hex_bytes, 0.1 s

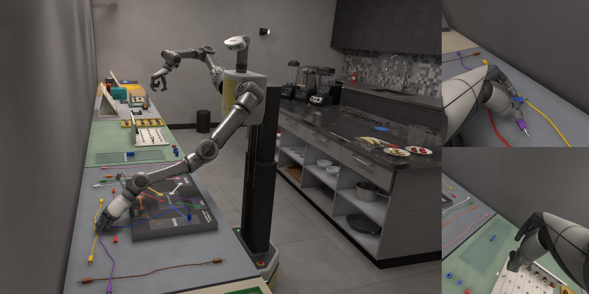R -383 353 2130, 3 100 -7, -92 0 -40, 14, tips 16 29 122, 18 72 124, 7 47 80, -11 43 72. L -460 747 1181, -58 81 10, 16 0 99, 3, tips 17 -36 121, 19 -65 124, 7 -47 80, -11 -43 72. Base. Camera 759, 1 32 95, 100 -4 0

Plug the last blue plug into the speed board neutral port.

800800800800800800DBA800800800800800800800800800800800800800800800800800800FFF800800800802821801800800800800800800800800800
